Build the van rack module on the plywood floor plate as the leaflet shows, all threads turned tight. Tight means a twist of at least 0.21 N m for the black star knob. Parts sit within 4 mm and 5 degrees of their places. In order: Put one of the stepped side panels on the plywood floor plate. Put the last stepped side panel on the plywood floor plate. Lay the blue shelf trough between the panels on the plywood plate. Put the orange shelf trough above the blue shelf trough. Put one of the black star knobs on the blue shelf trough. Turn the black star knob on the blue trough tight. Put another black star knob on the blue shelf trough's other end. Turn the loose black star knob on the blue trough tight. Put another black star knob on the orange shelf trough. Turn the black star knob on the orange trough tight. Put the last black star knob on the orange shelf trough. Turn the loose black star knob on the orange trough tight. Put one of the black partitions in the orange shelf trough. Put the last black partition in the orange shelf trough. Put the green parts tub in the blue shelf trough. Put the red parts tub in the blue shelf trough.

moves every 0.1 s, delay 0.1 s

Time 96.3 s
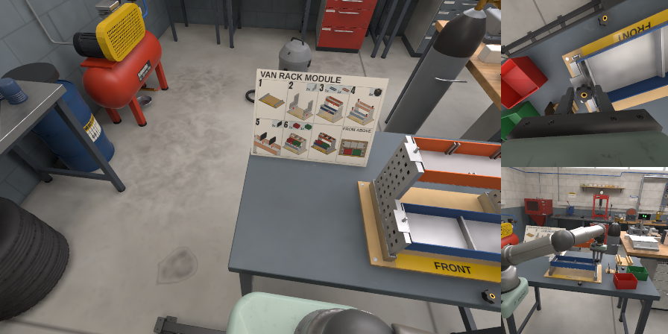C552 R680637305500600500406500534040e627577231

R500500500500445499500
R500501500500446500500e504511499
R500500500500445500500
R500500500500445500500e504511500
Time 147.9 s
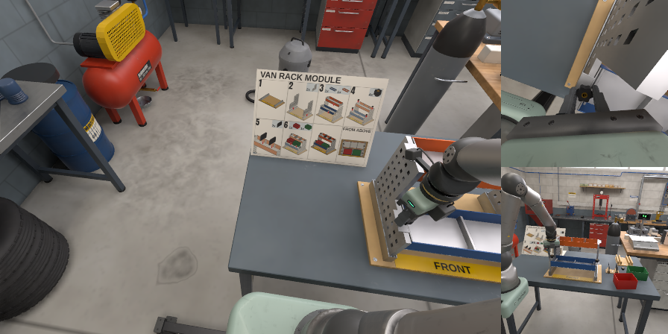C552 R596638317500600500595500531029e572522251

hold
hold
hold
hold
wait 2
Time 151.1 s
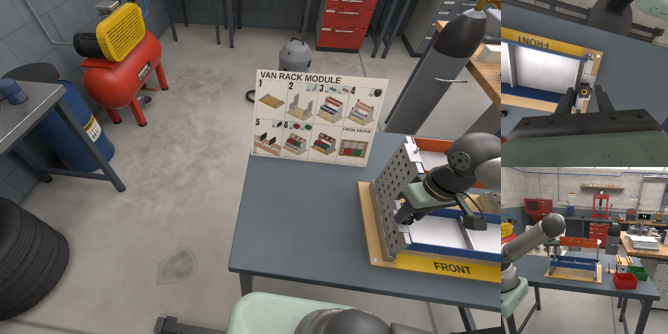C552 R596634317500600500401500484040e617559230

R500483500e497498498
R500490500
R500496500
R500499500
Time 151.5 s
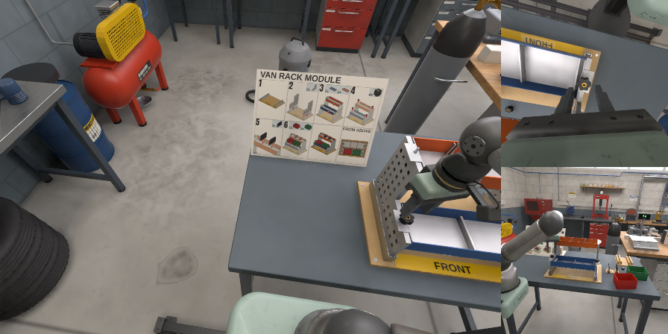C552 R596627317500600500401500484040e616557229

hold
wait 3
R500501500
hold
R500501501
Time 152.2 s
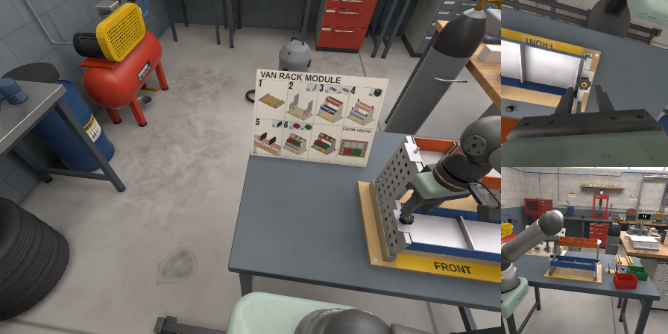C552 R596627317499600500401500484040e616557229

hold
hold
B500499500
B500494500
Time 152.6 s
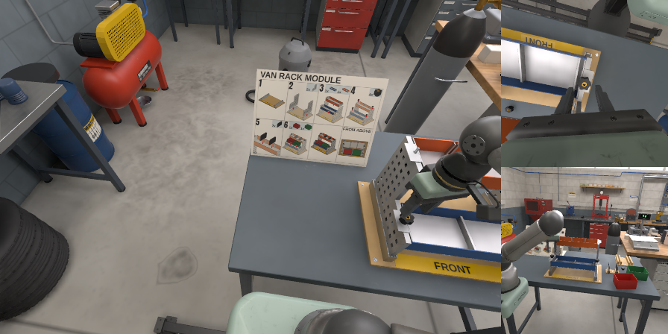C552 R596627317499600500401500484040e616557230

B500486500
B500476500
B500467500
B500458500
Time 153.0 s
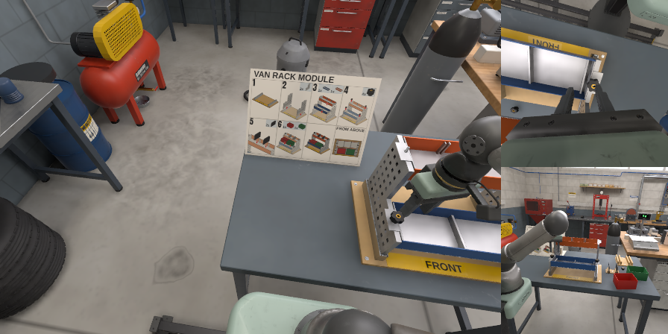C552 R596627317500600500401500484040e614557230

B500450500
B500444501
B500439501
B500436500
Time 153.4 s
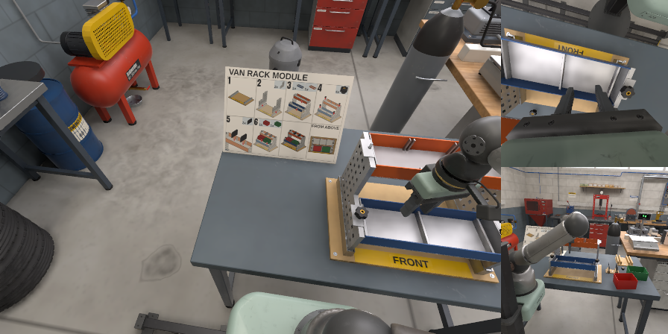C552 R596627317500600500401500484040e612557230

B500434500
B500433500
B500433501
B500436501
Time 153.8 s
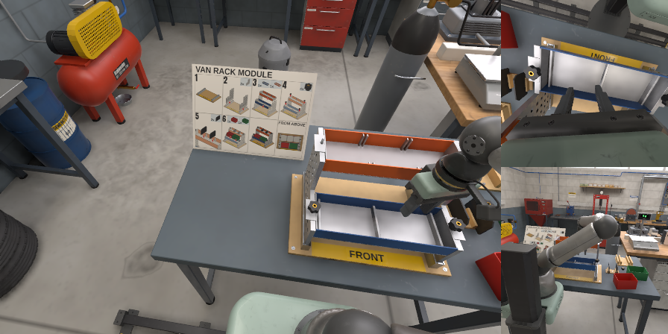C552 R596627317499600500401500484040e612557230

B499440500
B499444500
B500450500
B500458500
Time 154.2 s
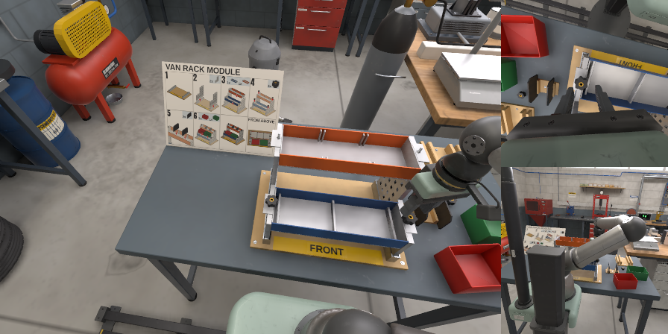C552 R596627317499600500401499484040e613557230

B500467500
B500476500
B500486500
B500495500
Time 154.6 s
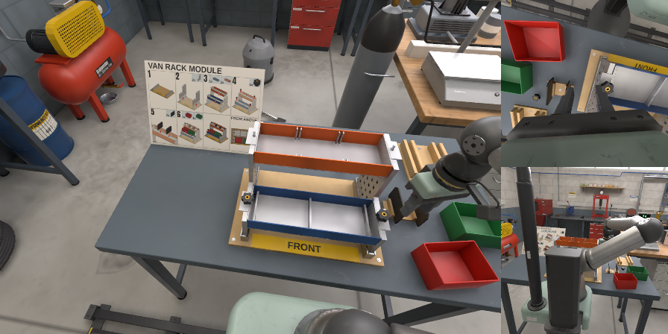C552 R596627317499600500401499484040e615557230

hold
hold
hold
hold
R507504505500497500506
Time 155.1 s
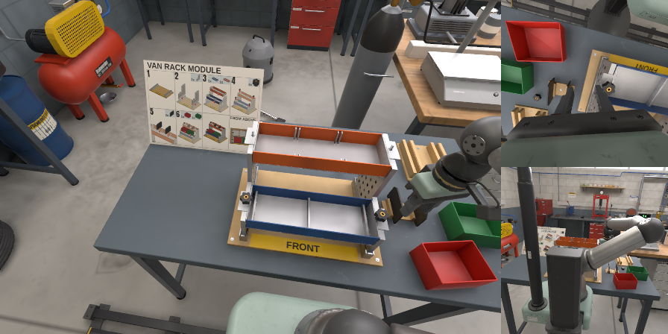C552 R596627317499600500401499484040e616557230

R515509511500493500500
R525514518500489500500
R532518523500486500500
R538522527501484500500e520527523
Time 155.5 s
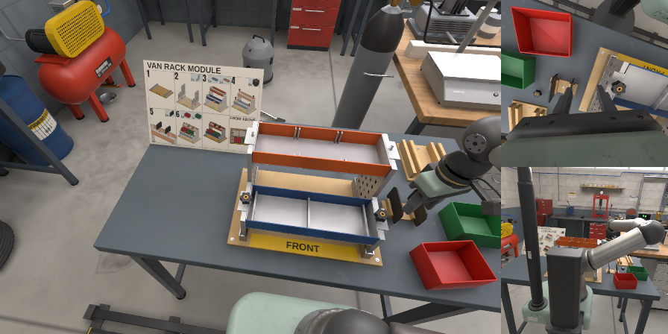C552 R602630322499600500403499475046e619561234

R540524529501482499500e520530524
R541524529500482499500e517529526
R541523530500482499500e514527527
R542524530501482499500e512527527
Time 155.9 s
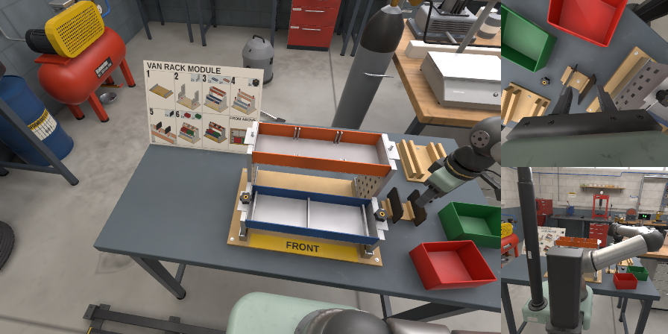C552 R619641334499600500413499451046e628573244

R541524529501482499500e510527527
R538525527500483499500e507525527
R534524524500485499500e505523525
R525520518501489499500e504520518
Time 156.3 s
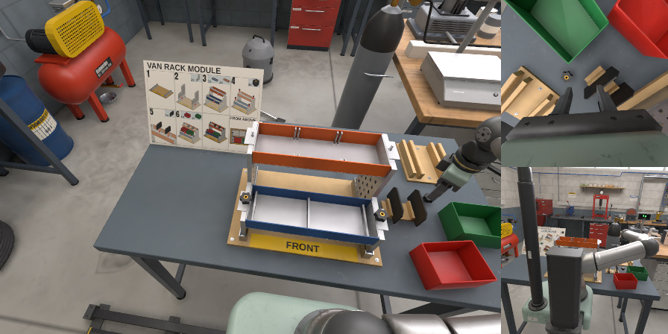C552 R637651346499600500429499430046e632585256

R515515511501494499500
R507508505500497499500
R502503502
hold
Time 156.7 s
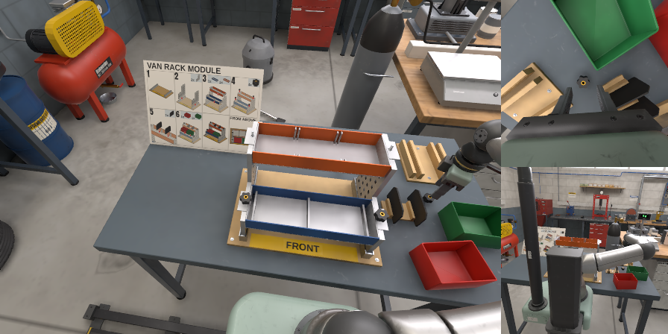C552 R644658351500600500438500422046e633591262

hold
hold
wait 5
R499500500
hold
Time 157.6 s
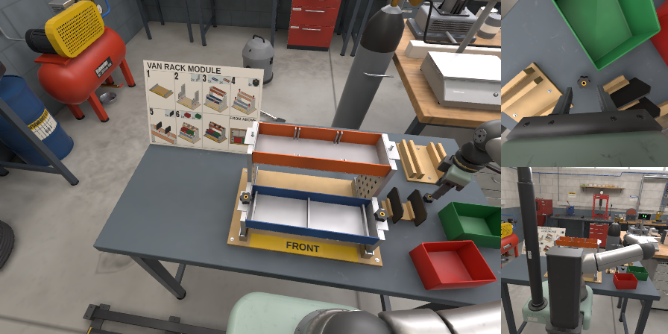C552 R645658352500600500438500422046e633591262

hold
hold
R501508500
R501517500
R501523500
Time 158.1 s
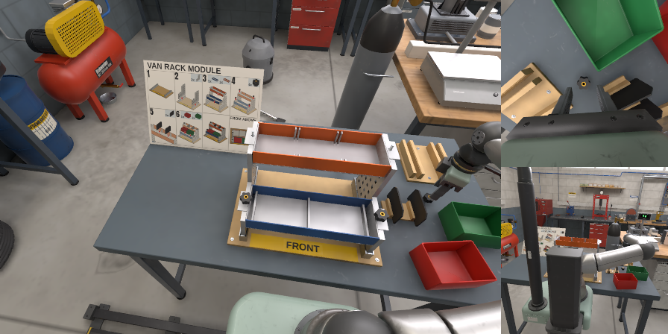C552 R645661352500600500438500422046e633591262

R500524501
R500519500e502512500
R500513500
R500506500
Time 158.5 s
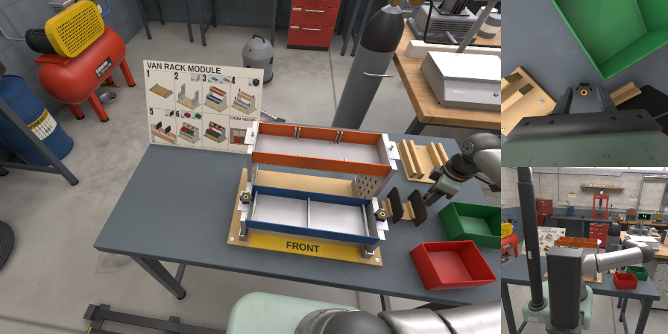C552 R645670352500600500438500422046e634596263

hold
R500500500
R500500500500500500460
R500500500500500500460
R500500500500500500462
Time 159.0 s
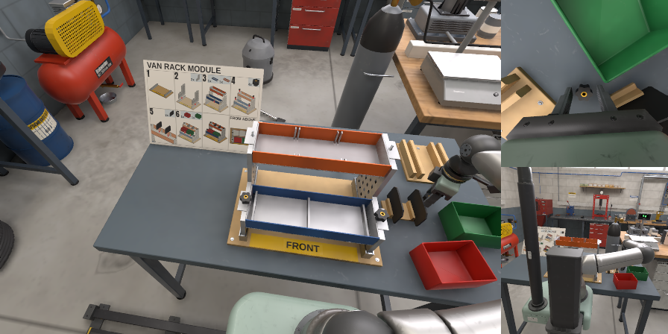C552 R645671352500600500438500422037e634597263

hold
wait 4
R500494500
R499485500
R495474500500498500500
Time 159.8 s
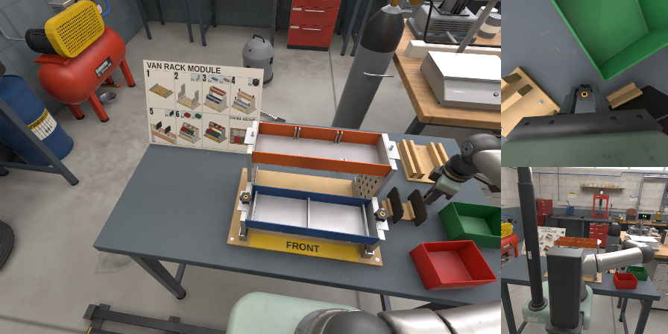C552 R645669352500600500438500422029e634596263

R491464501500496500500e497484497
R484457501500494501500e496481497
R478454501500492501500e494477498
R473453502500489500500e493476500
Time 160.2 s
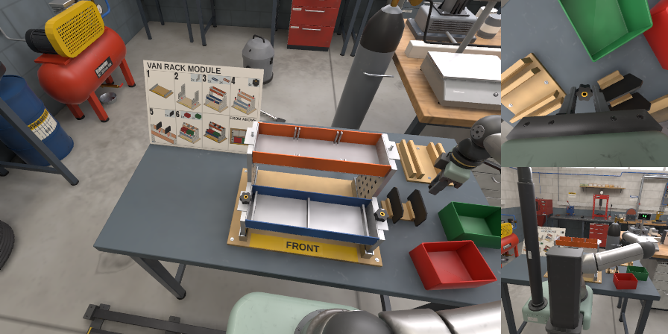C552 R639652352500600500443500418029e633589262

R469454502500488500500e492476501
R467456503500487500500e491476503
R466457503500486500500e491479505
R466457503500486501500e491481506
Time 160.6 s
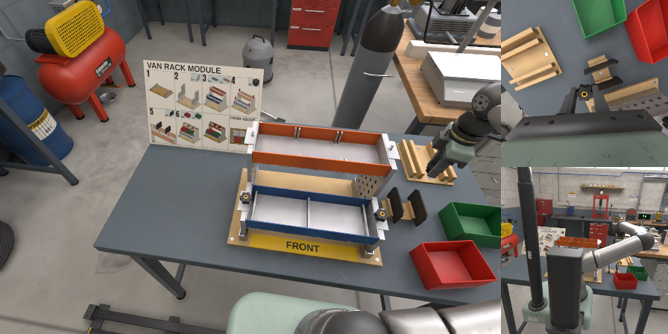C552 R626632353500600501460501408029e629578262

R465458502499486501500e490481507
R465458502499487500500e489480509
R465458503500487500500e489481510
R464460503500485500500e488483511
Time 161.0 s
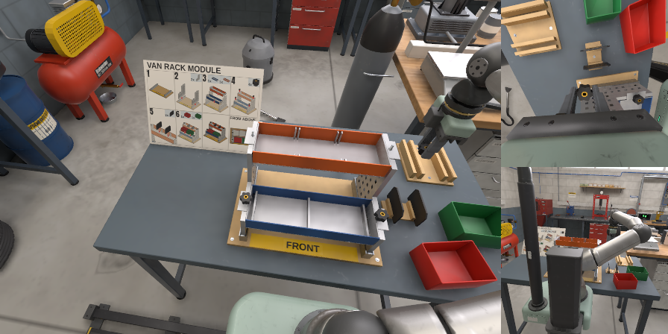C552 R610613354500600500480500402029e625569265

R462465503500484500500e484477510
R458473503500484500500e481474509
R454480503500482500500
R453488504500481501500
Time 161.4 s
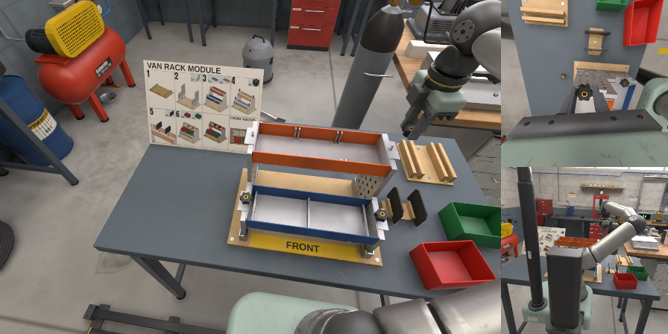C552 R593599356501600500504500400029e618559270

R453494504500481501500
R451497503500481500500e491498522
R451499503500481500500e491500524
R452500504500481501500e489500525
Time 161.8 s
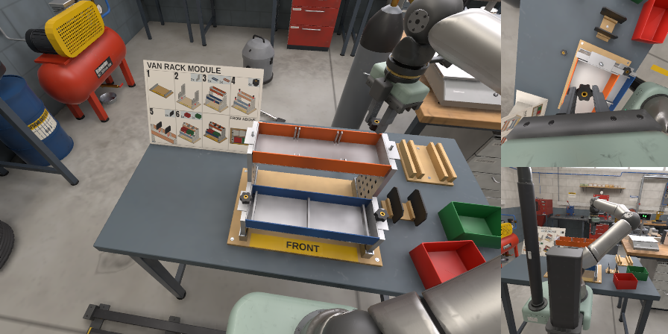C552 R571596357500600500534500406029e613556278

R452499504500481501500e487499526
R452499503500481500500e485499528
R452500503500481500500e483500529
R452500503500481500500e480500529
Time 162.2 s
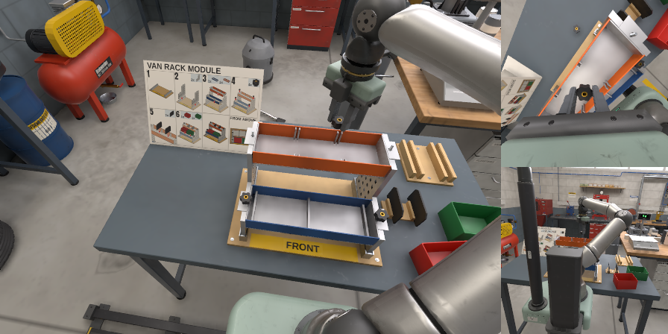C552 R550596359500600500559500420029e608556290

R451499504500481500500e478500529
R451499504500481501500e476500529
R452499504500481501500e474501529
R452499503500481500500e472502529
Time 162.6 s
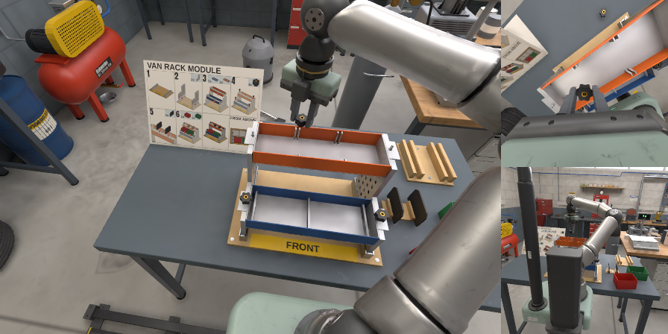C552 R528596361500600500580500440029e598556303

R453500503500481500500e470503527
R456502503500483500500e471503524
R462504503500485500500e474504521
R473505502500489501500e482504515
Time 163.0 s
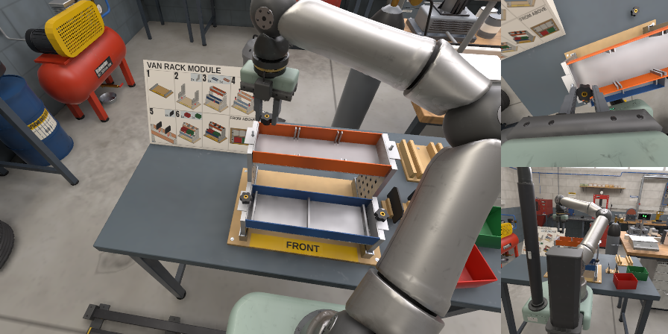C552 R508596362500600499593499464029e585557315

R484506501500494501500e490504509
R493504501
R498502501501499500500
R500501500
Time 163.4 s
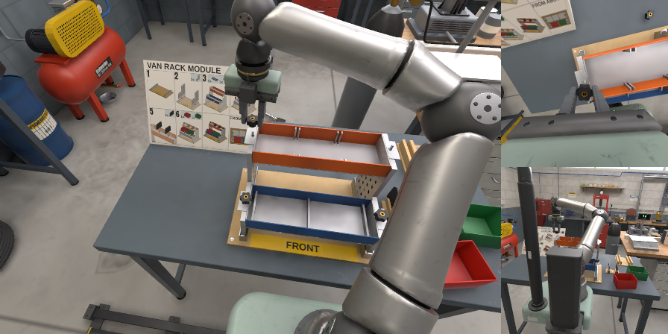C552 R502598363500600500596500472029e579558319

hold
hold
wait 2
R500502500
R501505500
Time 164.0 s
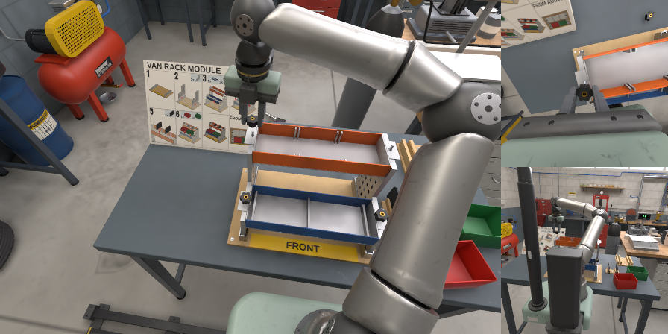C552 R502599363500600500596500473029e579558319

R501510500
R500513500
R500513500
R501512500
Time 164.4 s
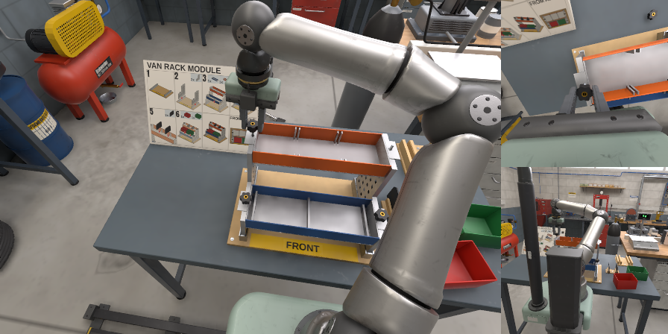C552 R502603363500600500596500473029e580560320

R500510499
R500507500
R500503500
hold
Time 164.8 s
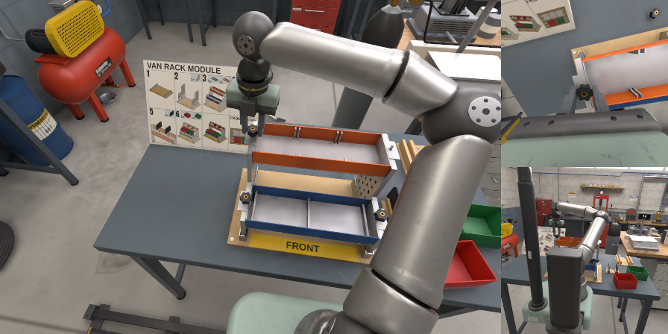C552 R502606363500600500596500473029e581561320

hold
R500503500499523500500e499494496
R500503500499546500500
R500503500500555500500e495479485
R500503500500556500500
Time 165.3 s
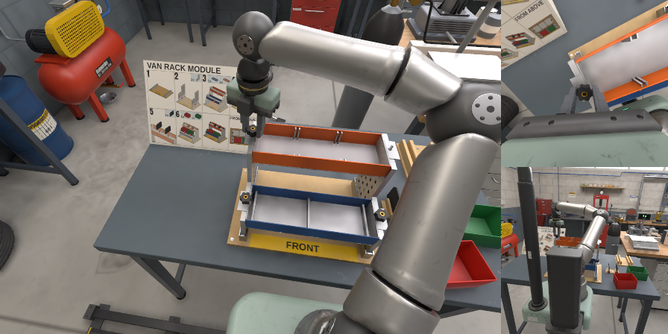C552 R502606363500600500582500443029e580557318

R500503500500556500500
R500503500500555500500e490478483
R500503500500556500500
R500503500500556500500e486478483
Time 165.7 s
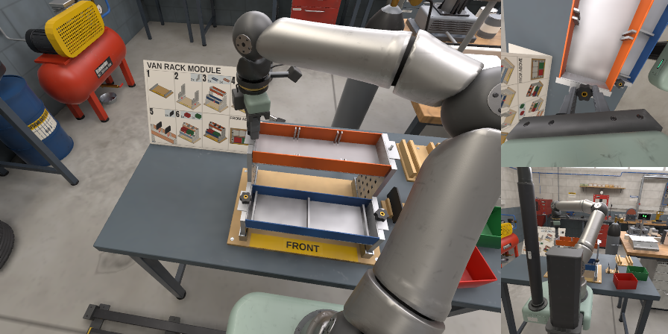C552 R502606363500600500512500401029e576547311

R500503500500556500500
R500503499500556500500e483480482
R500503499500555500500
R500503499500555500500
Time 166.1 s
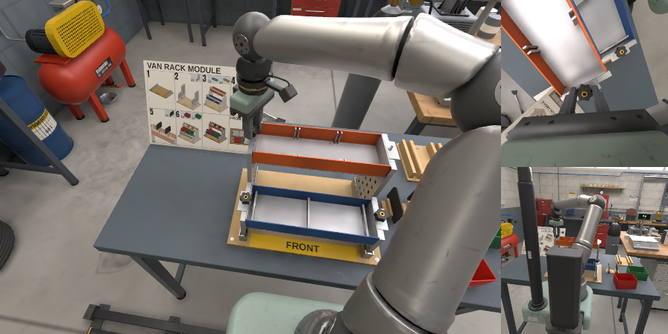C552 R502607363500600500434500425029e569538303

R500503499500556500500e480485485
R500503499500556500500
R500503499500556500500
R500503499500555500500e482490489
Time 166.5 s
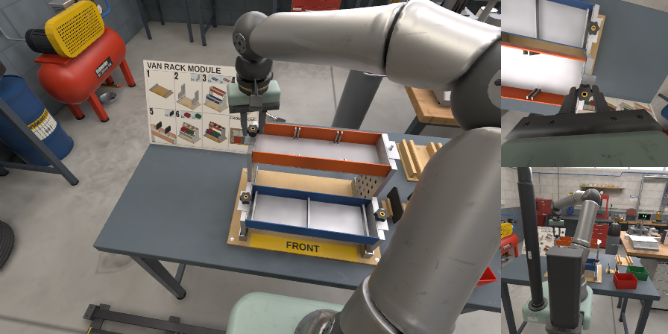C552 R502606363500600500400500498029e560530296

R500503499500555500500
R500503499500556500500
R500503499500556500500
R500503499500555500500e488496494
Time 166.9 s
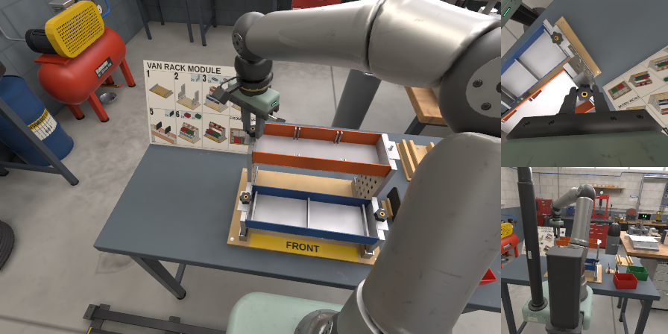C552 R502607363500600500432500573029e552526291

R500503499500556500500
R500503499500556500500
R499503499500556500500
R500503500500552500500
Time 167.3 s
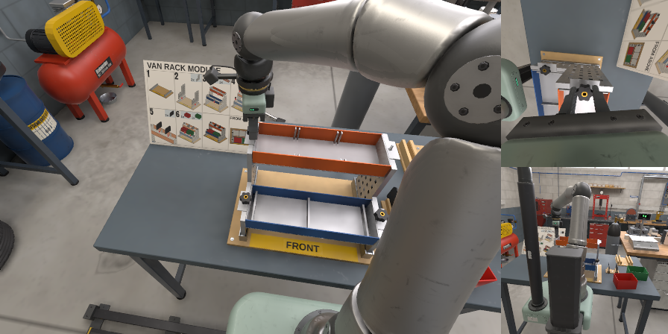C552 R502607363500600500508500600029e547525288

R500503500500532500500e497500499
R500503500500511500500
hold
hold
